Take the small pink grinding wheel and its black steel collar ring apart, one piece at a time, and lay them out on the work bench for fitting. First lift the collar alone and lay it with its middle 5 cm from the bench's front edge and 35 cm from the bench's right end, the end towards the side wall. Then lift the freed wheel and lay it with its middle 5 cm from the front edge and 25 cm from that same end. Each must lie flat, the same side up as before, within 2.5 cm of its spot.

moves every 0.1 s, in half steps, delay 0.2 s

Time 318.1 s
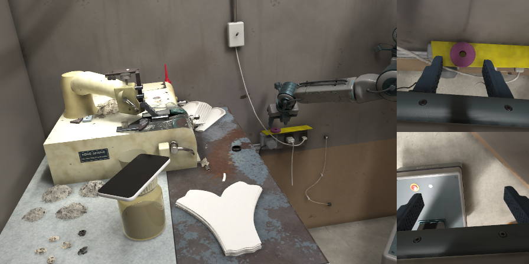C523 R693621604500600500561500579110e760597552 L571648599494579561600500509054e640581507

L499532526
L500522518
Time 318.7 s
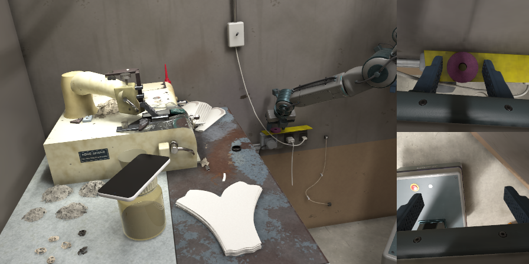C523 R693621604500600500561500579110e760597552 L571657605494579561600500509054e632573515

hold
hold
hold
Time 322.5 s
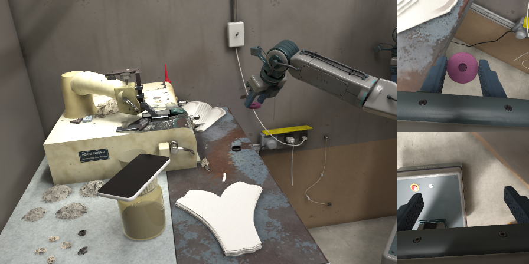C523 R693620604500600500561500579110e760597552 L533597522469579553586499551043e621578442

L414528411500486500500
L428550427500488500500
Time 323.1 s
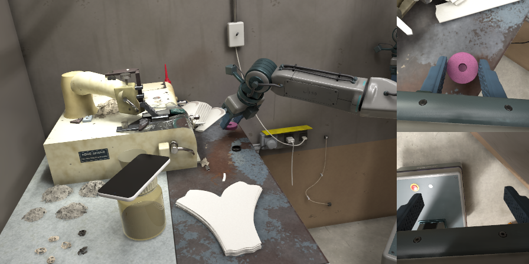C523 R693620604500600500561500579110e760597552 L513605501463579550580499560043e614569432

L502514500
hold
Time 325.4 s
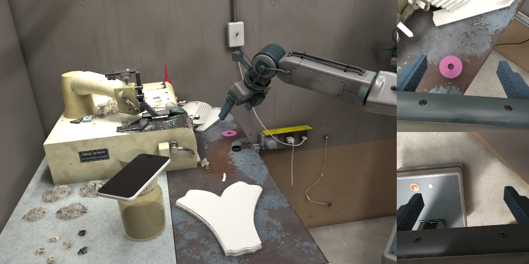C523 R693620604500600500561500579110e760597552 L520594502462578549579500561106e615567427

L548468506
L528482503
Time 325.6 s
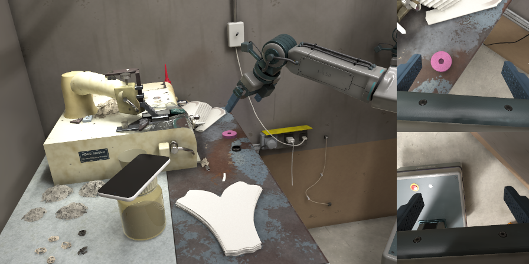C523 R693620604500600500561500579110e760597552 L526588502462578549579500561110e616566422

L514490502
hold
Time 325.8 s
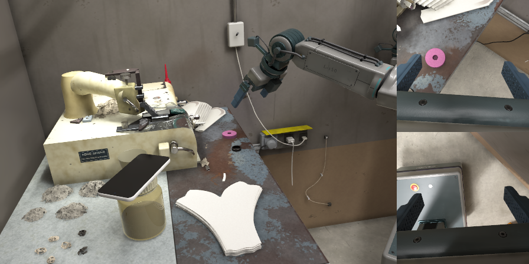C523 R693620604500600500561500579110e760597552 L530586503462578549579500561110e617565419

hold
hold
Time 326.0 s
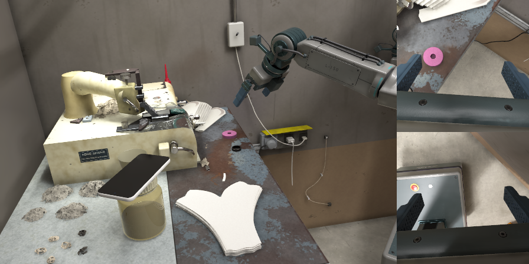C523 R693620604500600500561500579110e760597552 L531586503462578549579500561110e617564418

hold
hold
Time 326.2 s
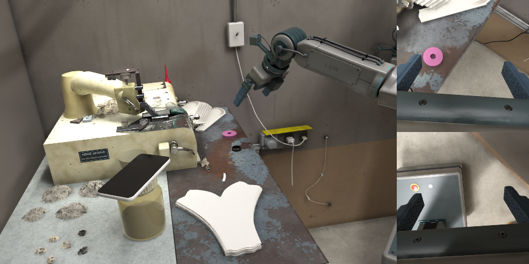C523 R693620604500600500561500579110e760597552 L531586503463579549579500561110e617564418

hold
hold
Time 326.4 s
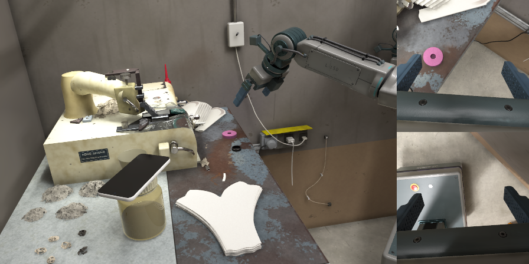C523 R693620604500600500561500579110e760597552 L531586503463578549579500561110e617564418

hold
hold
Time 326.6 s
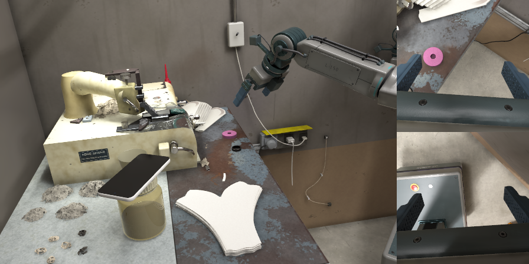C523 R693620604500600500561500579110e760597552 L531586503463578549579500561110e617564418

hold
hold
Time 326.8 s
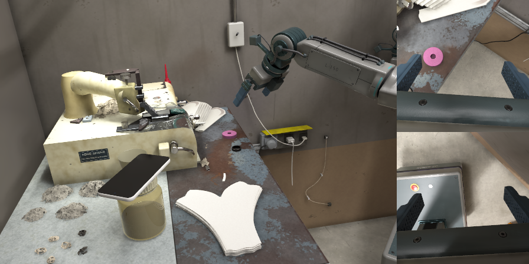C523 R693620604500600500561500579110e760597552 L531586503463578549579500561110e617564418

done
